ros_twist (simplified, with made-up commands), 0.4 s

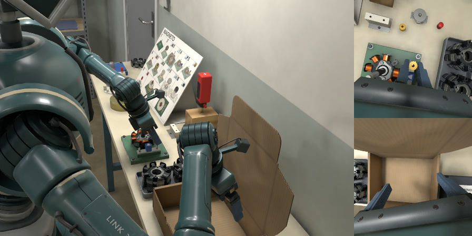R 417 -178 149, 36 10 -93, 26 -97 0, 110. L 385 230 70, 43 0 -90, 0 -100 0, 19. Base. Camera 95 -741 720, 30 82 -49, 94 -33 3

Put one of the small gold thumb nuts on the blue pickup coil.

right_twist: {linear: {x: 0.000, y: 0.000, z: 0.000}, angular: {x: 0.00, y: 0.00, z: 0.00}}
right_gripper: {position: 0.110}
left_twist: {linear: {x: 0.001, y: 0.001, z: -0.024}, angular: {x: 0.00, y: 0.00, z: 0.00}}
left_gripper: {position: 0.009}
cmd_vel: {linear: {x: 0.000, y: 0.000}, angular: {z: 0.000}}
